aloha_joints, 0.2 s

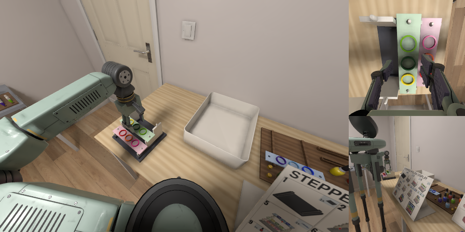R joints -91 102 76 118 73 95 95, 583 203 922, 1 0 -100, -82 57 -1, 60. Torso joints 618. Base. Camera 236 4 1348, 69 3 -73, 5 -100 0
[-1.588, 1.787, 1.334, 2.065, 1.271, 1.665, 1.653, 0.50, 0.618, 0.000, 0.000, 0.000]

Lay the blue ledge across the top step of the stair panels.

[-1.556, 1.831, 1.273, 2.104, 1.198, 1.680, 1.560, 0.50, 0.618, 0.000, 0.000, 0.000]
